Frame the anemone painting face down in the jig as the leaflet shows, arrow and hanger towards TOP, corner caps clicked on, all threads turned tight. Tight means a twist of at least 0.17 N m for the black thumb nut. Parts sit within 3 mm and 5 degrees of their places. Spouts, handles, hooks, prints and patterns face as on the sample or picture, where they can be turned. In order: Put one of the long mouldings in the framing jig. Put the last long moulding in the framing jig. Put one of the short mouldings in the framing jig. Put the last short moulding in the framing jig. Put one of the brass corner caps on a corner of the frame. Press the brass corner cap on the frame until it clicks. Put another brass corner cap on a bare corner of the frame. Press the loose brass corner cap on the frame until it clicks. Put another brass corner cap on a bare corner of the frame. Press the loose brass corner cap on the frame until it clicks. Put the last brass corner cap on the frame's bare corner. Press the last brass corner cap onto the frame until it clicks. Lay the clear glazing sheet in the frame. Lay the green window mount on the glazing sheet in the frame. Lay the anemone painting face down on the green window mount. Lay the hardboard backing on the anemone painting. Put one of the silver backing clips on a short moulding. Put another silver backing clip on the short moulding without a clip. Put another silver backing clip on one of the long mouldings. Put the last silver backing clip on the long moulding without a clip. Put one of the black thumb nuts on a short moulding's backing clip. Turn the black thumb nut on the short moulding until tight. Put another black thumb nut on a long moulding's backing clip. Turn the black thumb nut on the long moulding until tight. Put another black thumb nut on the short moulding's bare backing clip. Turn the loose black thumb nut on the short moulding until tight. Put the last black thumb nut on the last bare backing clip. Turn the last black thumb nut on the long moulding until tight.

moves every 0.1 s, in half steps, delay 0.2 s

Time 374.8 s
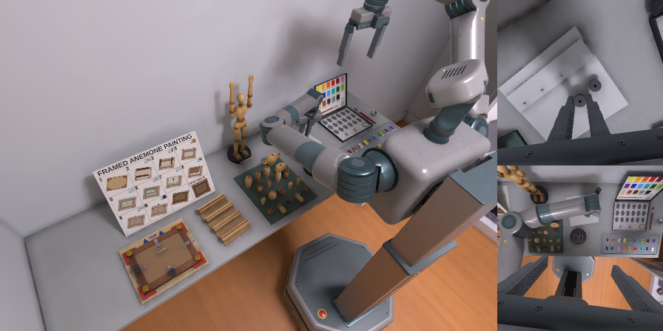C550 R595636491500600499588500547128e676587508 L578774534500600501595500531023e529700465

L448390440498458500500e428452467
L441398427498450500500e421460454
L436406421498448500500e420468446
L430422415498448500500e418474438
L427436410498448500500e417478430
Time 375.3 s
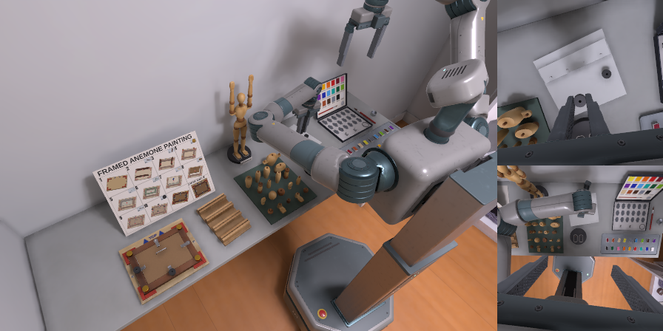C550 R595636491500600499588500547128e676587508 L571754524500600500585500552023e517691460

L421454404498446500500
L417470398498446500500
L414484393498446500500
L410492391498448500500
L410498389498448500500
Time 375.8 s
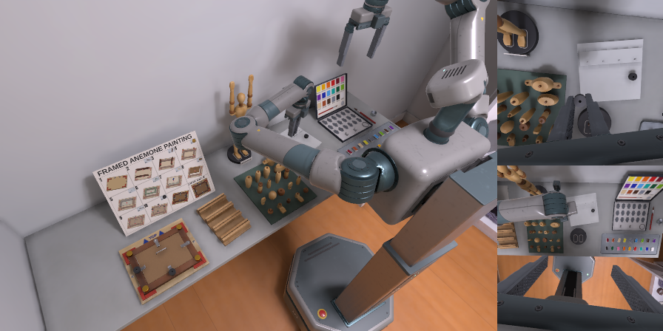C550 R595636491500600499588500547128e676587508 L556744506500600500561500579023e501687446

L410498389500448500500
L410498389498448500500
L410498389498448500500
L410498391498448500500
L410500389498446502500e452480362
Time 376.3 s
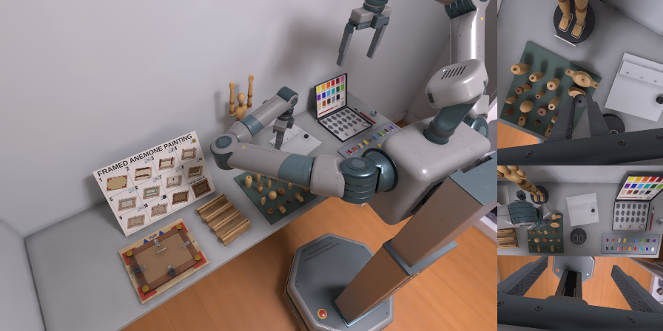C550 R595636491500600499588500547128e676587508 L538743485500600501530499595023e486688422

L410498391500446502500e459478356
L412498389500448502500e467476353
L412498389500448500500e475472350
L412496391498448500500
L410496391498448500500
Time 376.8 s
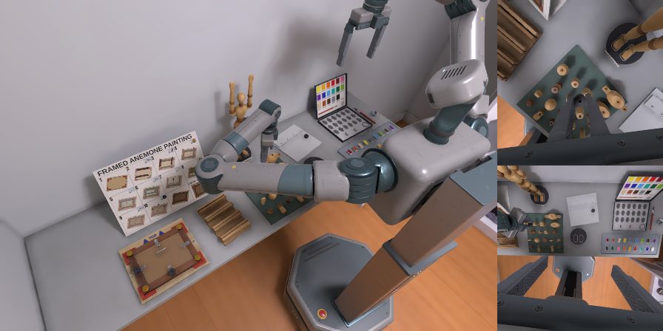C550 R594636491500600499588500547128e676587508 L520744463500600500495500600023e477685394

L412498391498448500500
L410498391500448502500
L412498391500448502500
L410496391500448502500
L412496391500448500500
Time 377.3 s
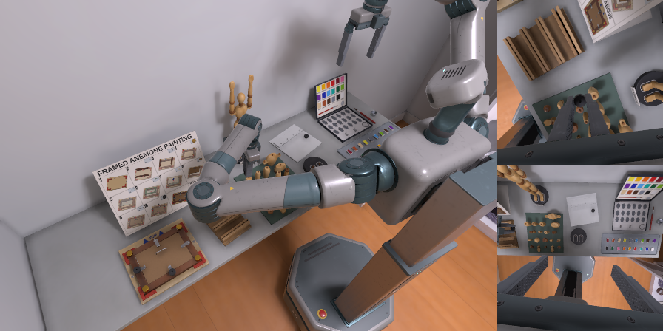C550 R594636491500600499588500547128e676587508 L503744442500600500460500592023e475678365

L410496391500448500500
L410498389500446502500
L410498389500446502500
L412498389500448502500
L412496391500448502500
